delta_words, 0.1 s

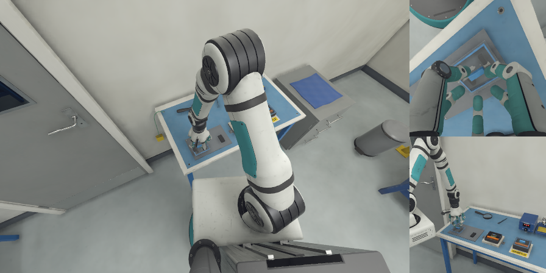R -28 833 431, 0 100 1, -45 -1 89, 46, tips 0 -32 147, 29 -10 146, 18 25 147, -18 25 147, -29 -10 146. Camera 902, 0 87 49, 100 0 0

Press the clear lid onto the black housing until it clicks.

R down 5 tipaway 0 close 1t500500500i501500501m500500500r499500500l500500501
